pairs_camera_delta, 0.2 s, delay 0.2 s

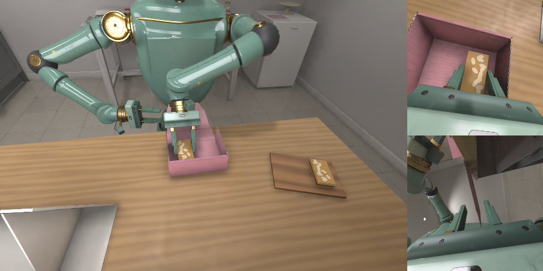R -187 -82 813, 100 5 3, -5 74 67, 40. L -61 44 634, 9 99 7, -98 10 -17, 47. Base. Camera 491, 5 -74 -67

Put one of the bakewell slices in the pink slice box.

R: position x=+0 y=+0 z=+0 | L: position x=+0 y=+8 z=+8 rotation rx=+0.0 ry=+0.0 rz=+0.1 grip=+14 | base forward=+0 left=+0 turn_left=+0.0
